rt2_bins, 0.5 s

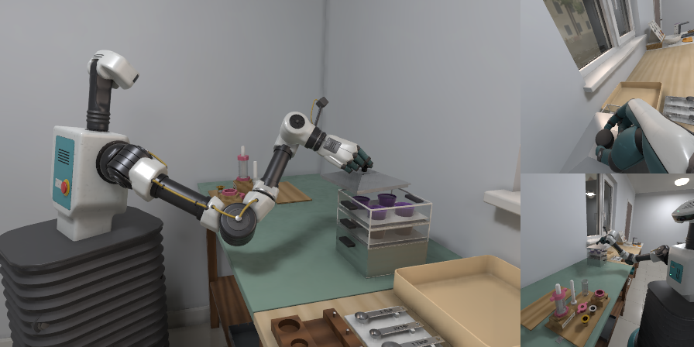R 537 -620 275, 78 -24 -58, -29 -96 -1, 15, tips 15 26 124, 15 67 125, 7 45 63, -10 43 56, -22 42 51. Base. Camera -430 -1149 521, 70 67 -25, 69 -72 -1

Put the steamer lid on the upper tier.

0 125 87 125 127 128 104 254 128 128 128 128 128 128 128 128 128 128 128 128 128 128 128 128 128 128
